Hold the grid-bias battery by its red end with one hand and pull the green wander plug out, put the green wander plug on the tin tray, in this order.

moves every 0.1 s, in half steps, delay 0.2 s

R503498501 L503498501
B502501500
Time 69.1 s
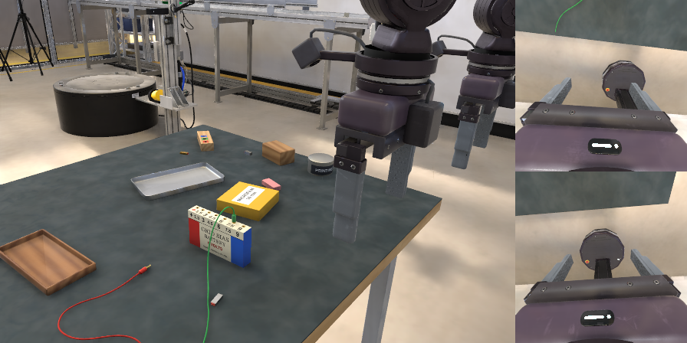C525 R588561404500600500563500578110e672538398 L532554342500600500563500578110e541456275

B508503500
B515506500
B522509500
R497502502 B529512500
B536515500
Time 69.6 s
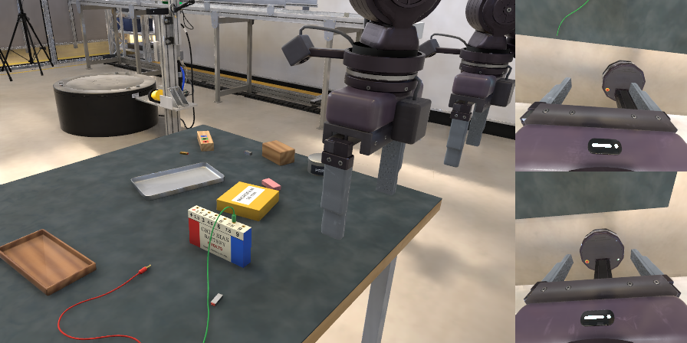C525 R582560406500600500563500578110e666537400 L527553344500600500563500578110e535456277

B541517500
B545519500
B548520500
B550521500
B551521500
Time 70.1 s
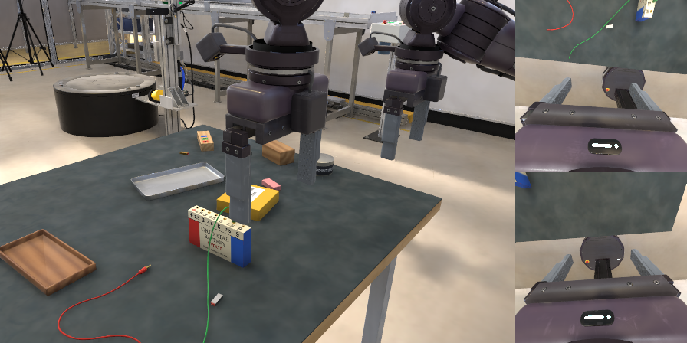C525 R557561413500600500563500578110e642538407 L502554351500600500563500578110e511456284

B551521500
B549520500
B547519500
B544518500
B540517500
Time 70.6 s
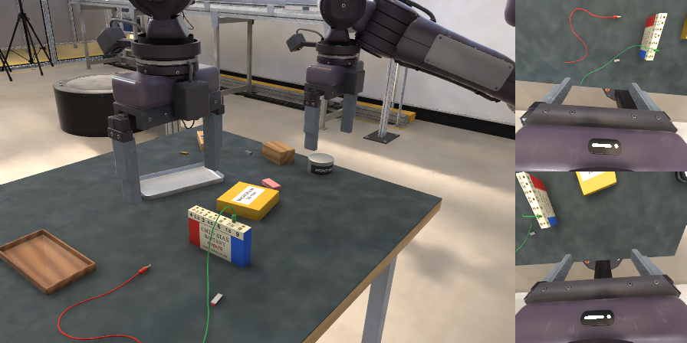C525 R531561421501600500563500578110e619538413 L476554359500600500563500578110e487456291

B534514500
B528511500
B521509500
B514506500
B507503500
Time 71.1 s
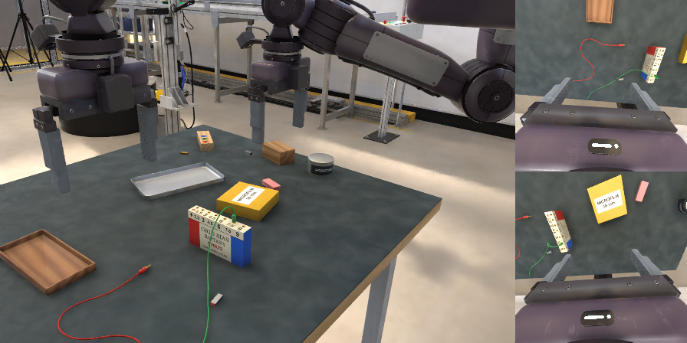C525 R510561427501600500563500578110e595538421 L455554366501600500563500578110e464456298

hold
hold
hold
hold
hold
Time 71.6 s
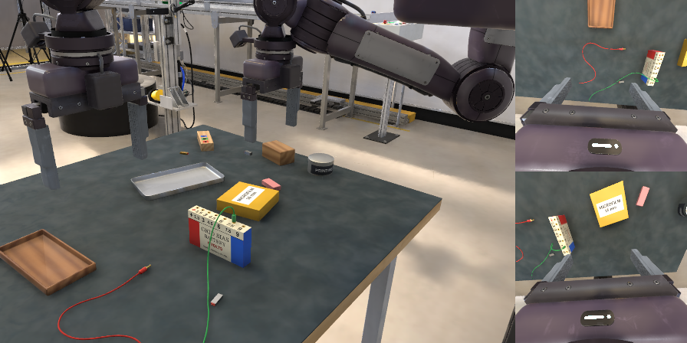C525 R509561427500600500563500578110e593538421 L454553366500600500563500578110e462456299

hold
hold
hold
hold
R499502494500496504460 L508502514499500498460
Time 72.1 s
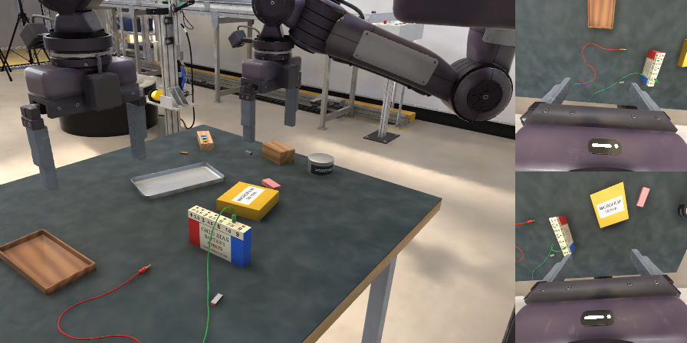C525 R508561427500600500563500578110e593538421 L453554366500600500563500578110e462456299

R493506485503490510460 L513508529497500495460
R488510477507486515460 L518514550493498492460
R484514470507480519500 L523518565492498491500
R481518465506476522500 L530522577490498487460
R480518459507476524460 L535524584490498487472e481506619
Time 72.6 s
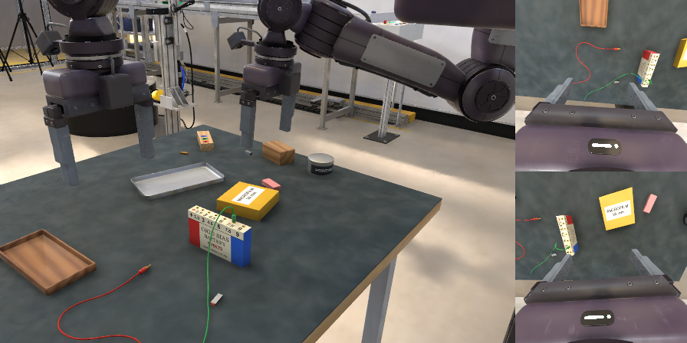C525 R505563422490599504554502584103e597538422 L456557376506600496562500578087e457456313

R479518457508476525460 L536526586490498487500
R480518459508474525460 L535530584489498486500
R480520459508474525500 L534534583491496485500
R477520458508474525500 L533540578492496486500
R478522460507474526500 L532552569490498487500
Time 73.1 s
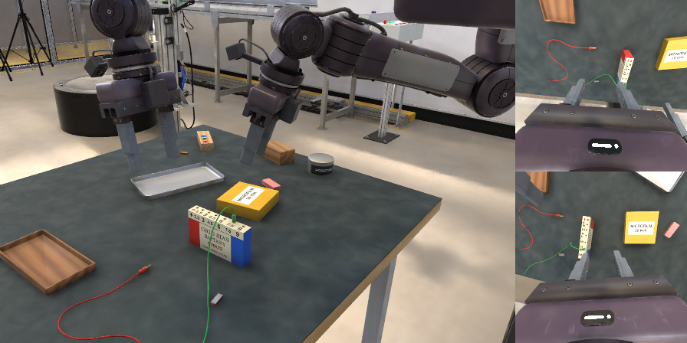C525 R499569411466594507531504595034e602537432 L465565399520597485560500580059e455461345

R479524461507474526500 L532562560490498487500
R484528465507476524500 L528568539491498489500
R486528473508478521500 L520566518494498490500e539548565
R492524484505482516500 L513552502495498491500
R498518492502488511500 L507534496497500495500
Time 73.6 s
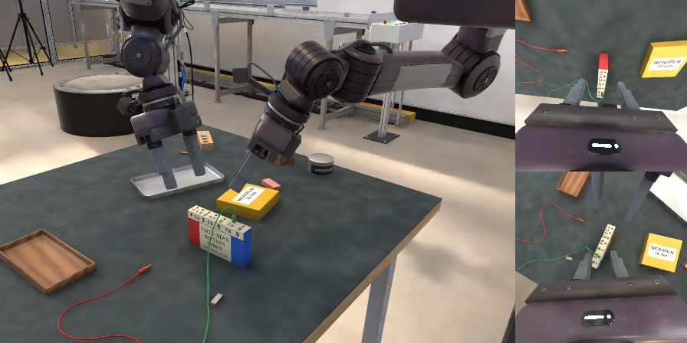C525 R494576402447585503509502600034e600533446 L472581413531592477558500581059e463473366

R500508496501494506500 L506518494499500498500
hold
hold
hold
hold
hold
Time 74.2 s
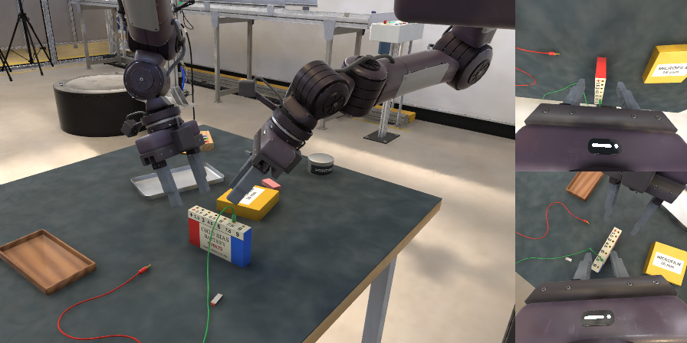C525 R492579400441581501501500600034e599530452 L474588413534591475558500581059e468479372

R505498497 L502498496
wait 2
L503498498
hold
L503500498
L505510497
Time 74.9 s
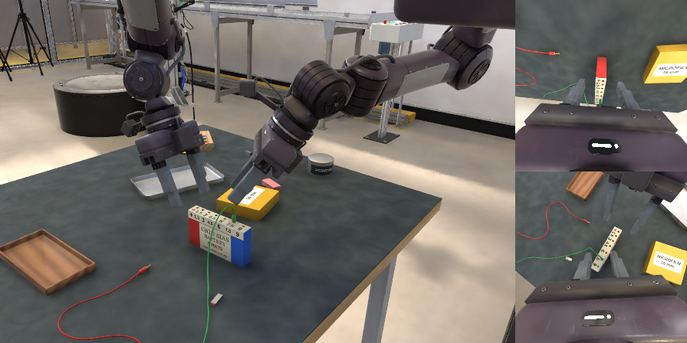C525 R493579400441581501501500600034e599530452 L474588412534591476558500581059e468479372

L508526493
L513542490
L516554488
L516552488
L516544488
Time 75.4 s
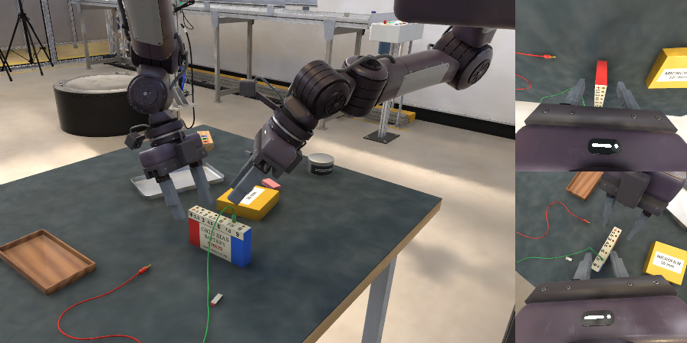C525 R493579400441581501501500600034e599530452 L476597411534591475558500581059e470485373

L513534490
L511526491
L507514496
hold
hold
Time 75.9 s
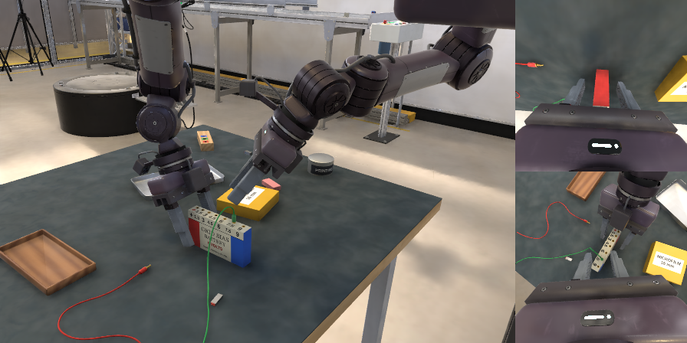C525 R493579400441581501501500600034e599530452 L479606409534591475558500581059e473491373

hold
R500514500 L501498497500498500460
R500530500 L502498496500498500460
R501536497 L503498498500500500460
R501538497
R502534499 L502498499500500500460
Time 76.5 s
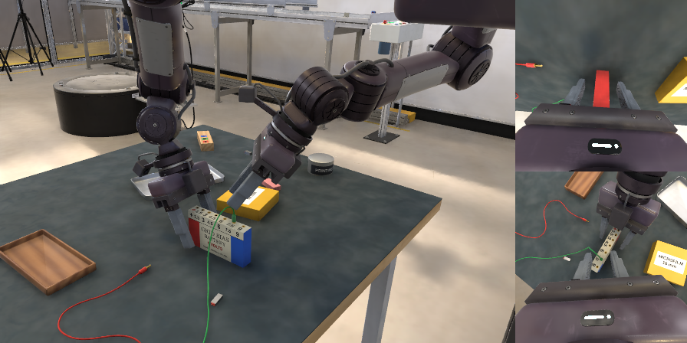C525 R492583400441581501501500600034e598531451 L479606409535591476557500582059e473492373

R503526501 L501498497500500500460
R502512499
L503498498
hold
hold
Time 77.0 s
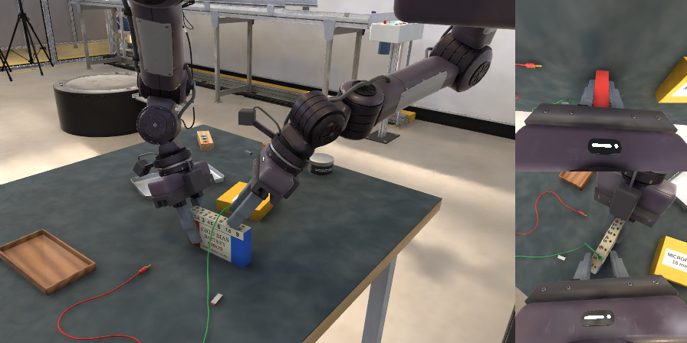C525 R492590400441581501501500600034e598531450 L478606409535591476558500582022e474492373

hold
hold
R502500499500502500466
hold
hold
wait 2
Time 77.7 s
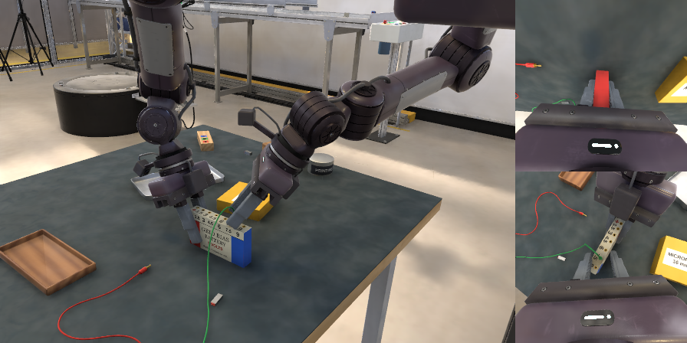C525 R492590400441581501502500600034e598531450 L479606409535591476558500582022e474492373

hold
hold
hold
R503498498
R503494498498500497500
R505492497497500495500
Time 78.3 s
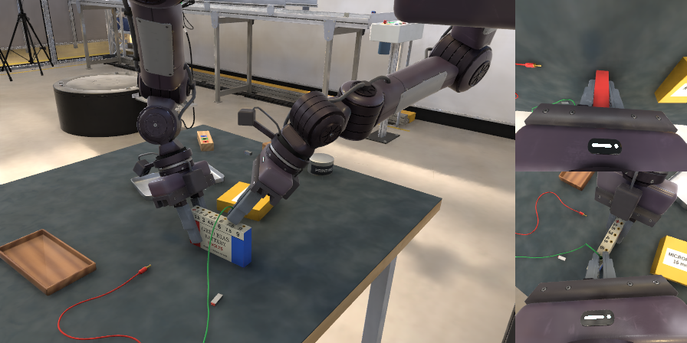C525 R492590400441581501502500600006e598531450 L479606409535591476557500582022e474492373

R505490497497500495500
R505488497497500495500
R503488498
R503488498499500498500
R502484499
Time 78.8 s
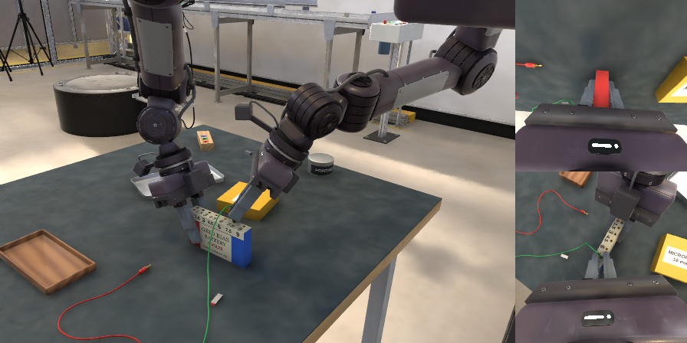C525 R493588400445584499502503600007e600532448 L479606409535591476558500582022e474492373

R502484499
R501488497
hold
hold
hold
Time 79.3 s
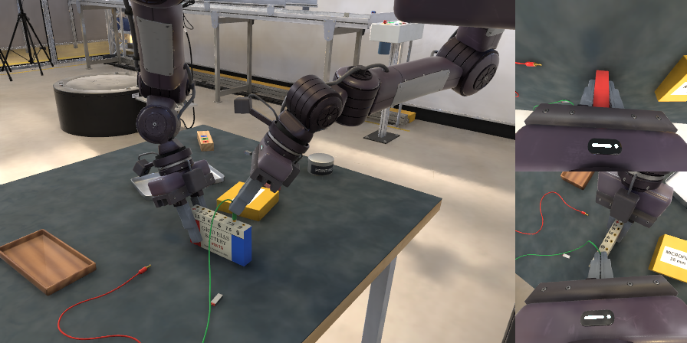C525 R493586400446584499502503600000e600532448 L479605409536590475558500582022e474492374

hold
R502496499498500501535
hold
hold
hold
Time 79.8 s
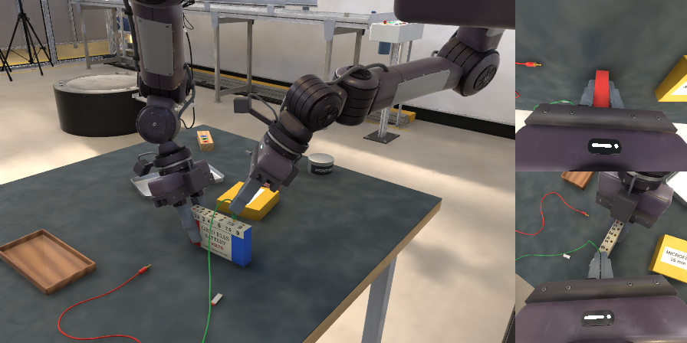C525 R493586400446584498502504600000e600532447 L479605409535590475558500582022e474492374

hold
hold
hold
hold
R502504499501500502500
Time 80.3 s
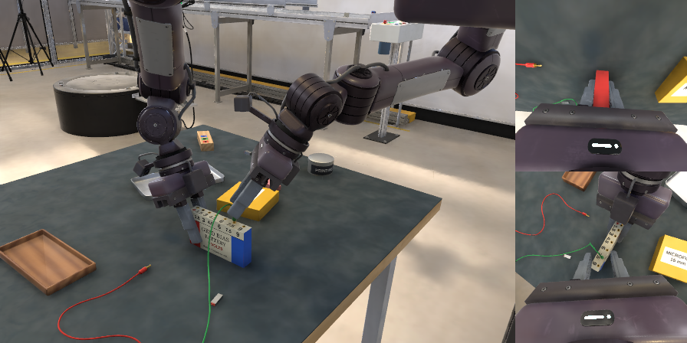C525 R493585400445584498502504600035e600532448 L479606409535591476558500582022e474492373

R500510500503498505500e488494514
R499514498506498506500
R498516501504500507500
R500512500503500505500
hold
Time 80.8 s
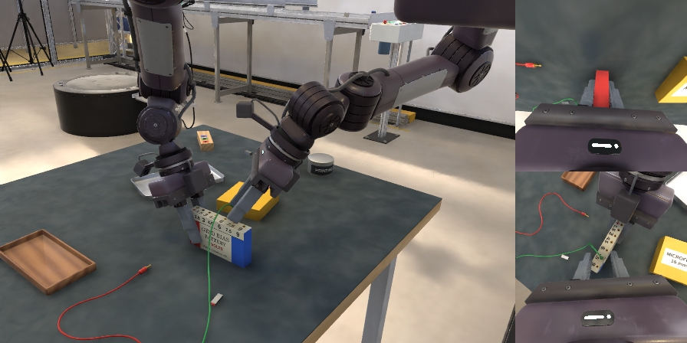C525 R492588400442581500502501600035e598531451 L479606409535591476558500582022e474492373

hold
R502504499500500500465
R504508500
R504506500
hold
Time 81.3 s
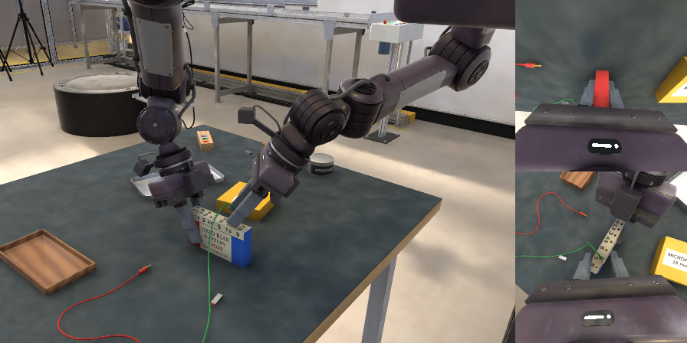C525 R493590400441581500502501600035e598531451 L479606409535591476558500582022e474492373

hold
hold
hold
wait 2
R501496497499500498500
R502494496497500495500
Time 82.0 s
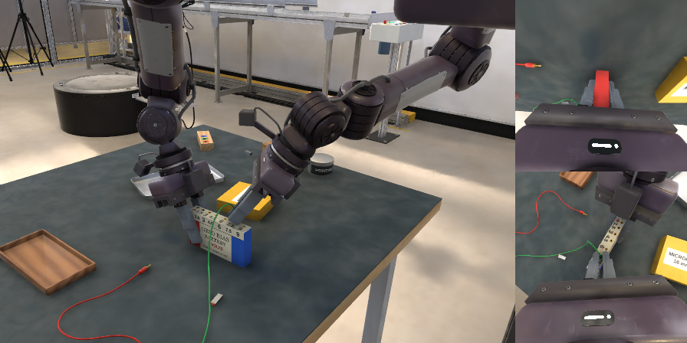C525 R493590400441581500501501600006e598531451 L479606409535591476557500582022e474492373

R505492497495500496500
R505490497496500498500
R505488497498500497500
R504484495498500497500
R504482495
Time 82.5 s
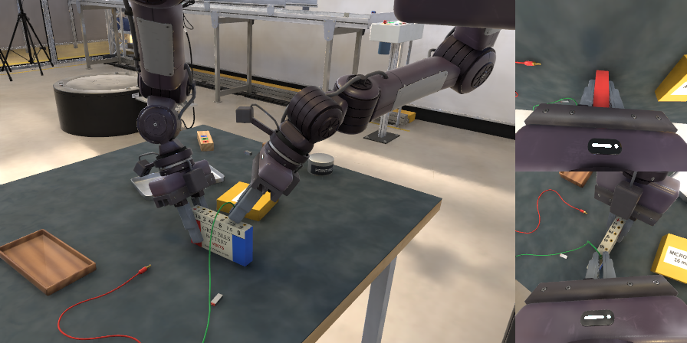C525 R493589400445583498502503600006e599532449 L479606409535590475558500582022e474492374

R503482498
R502488499
hold
hold
hold
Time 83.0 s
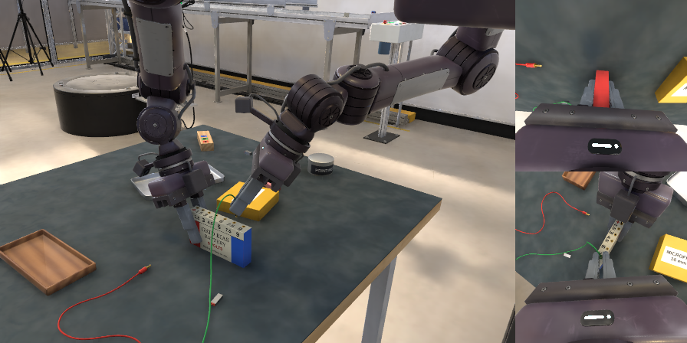C525 R493585400445584498502504600006e600532449 L479606409535591476558500582022e474492373

R502498499 L502498499500500500538
hold
L502498496
hold
hold
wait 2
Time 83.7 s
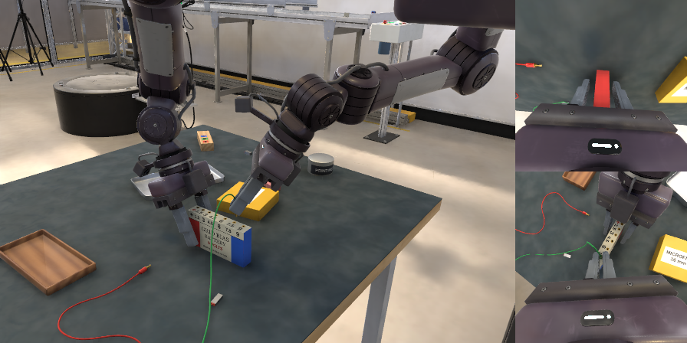C525 R493585400445584498502504600006e600532449 L479606409535591476558500582057e473492373

hold
R500492500 L500490500
R499476503 L493476504
R490464515497504499500 L484456508
R476456538493510497500 L476434507
R466456556492514495500 L465420500
